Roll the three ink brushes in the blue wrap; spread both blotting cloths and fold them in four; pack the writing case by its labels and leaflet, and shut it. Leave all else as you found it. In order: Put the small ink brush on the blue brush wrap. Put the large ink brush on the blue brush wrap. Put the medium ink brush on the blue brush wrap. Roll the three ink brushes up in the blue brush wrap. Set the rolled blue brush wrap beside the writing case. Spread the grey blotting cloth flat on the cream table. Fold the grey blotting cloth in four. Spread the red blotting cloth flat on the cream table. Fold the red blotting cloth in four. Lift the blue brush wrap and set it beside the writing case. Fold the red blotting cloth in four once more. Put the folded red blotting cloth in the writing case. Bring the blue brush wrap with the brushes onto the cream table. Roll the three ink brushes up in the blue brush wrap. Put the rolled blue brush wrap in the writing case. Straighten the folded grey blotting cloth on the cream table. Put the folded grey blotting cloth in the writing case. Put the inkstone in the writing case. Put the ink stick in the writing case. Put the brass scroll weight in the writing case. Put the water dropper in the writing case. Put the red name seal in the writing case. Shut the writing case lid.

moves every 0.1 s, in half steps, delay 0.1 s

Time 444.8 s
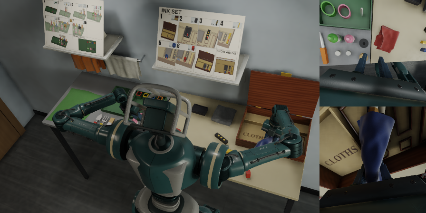C548 R588869485481595476578500437032e588787430 L419837526525597504581481444033e338780490

R499504498500498500505
hold
R499502498500500500505
hold
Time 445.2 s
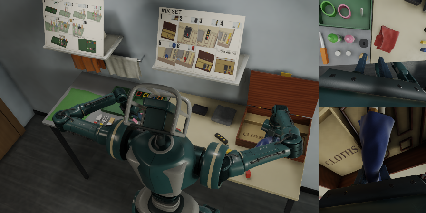C548 R588869485481595476578500437031e588787429 L419837527525597504581481444033e338780490

R499504498501498502505
hold
R499504498498498501505
hold
hold
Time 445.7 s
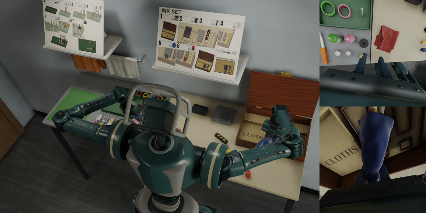C548 R588869485481595476578500437030e588788430 L419837526525597504581481444033e338780490

hold
hold
hold
hold
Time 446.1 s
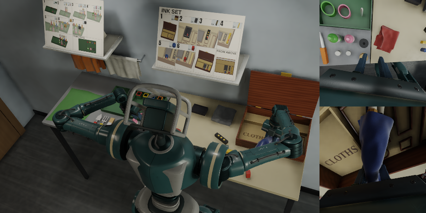C548 R588869485481595476578500437030e588788430 L419837526525597504581481444033e338780490

R500504500501498502505
hold
hold
hold
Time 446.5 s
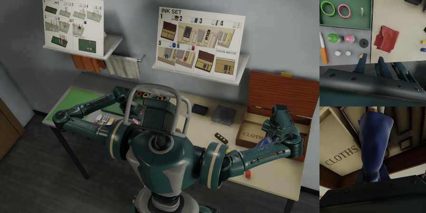C548 R588869485480595476578500437030e588788430 L419837526525597504581481444033e338780490

hold
R499502498500498500505
hold
hold
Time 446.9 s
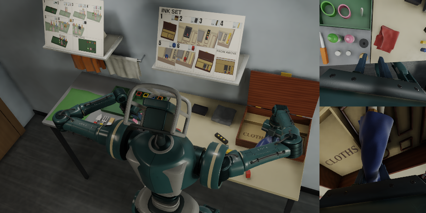C548 R588869485481595476578500437029e588787429 L419837527525597504581481444033e338780490

R499504498500498500505
hold
hold
R500502500501500502505
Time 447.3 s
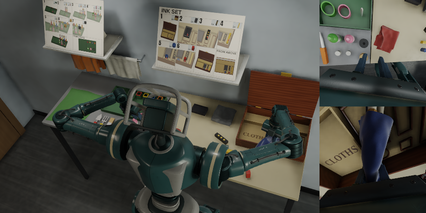C548 R588869485481595476578500438025e588788429 L419837526525597504581481444033e338780490

hold
R500502500500500500505
hold
R500500500502498499505
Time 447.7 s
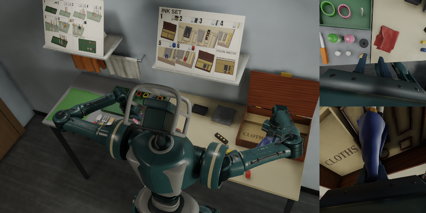C548 R588869485481595476578500437023e588788429 L419836526525597504581481444033e338780490

R501496502504498499500
R501492502507500497500
R501488504509500494505
R501486504510500492505
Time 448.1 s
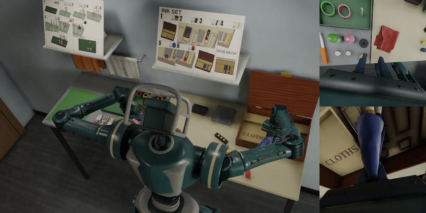C548 R588868485483596480577500437021e588787426 L419837527525597504581481444033e338780490

R501486504510500492505
R502486506512500491505
R502486506513500489505e505484479
R502486506516500487500
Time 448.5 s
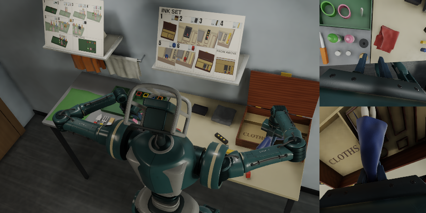C548 R588865486489598486577500436019e589784422 L419836526525597504581481444033e338779490

R502486506518502486505
R501488504516502487500
R501490504513502489500
R501494502
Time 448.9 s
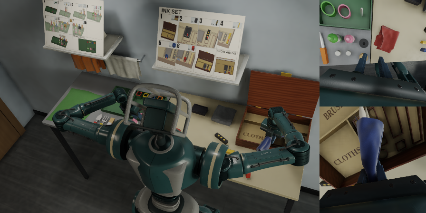C548 R589863487498600498577500436019e590783416 L419836526525597504581481444033e338779490

R503498501504500499500
R501498502502500499500
R500500500
hold
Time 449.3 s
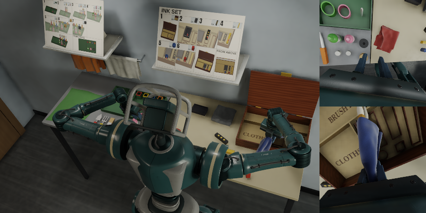C548 R589862487500600501576500435019e590783415 L419836527525597504581481444033e338779490

hold
hold
hold
hold
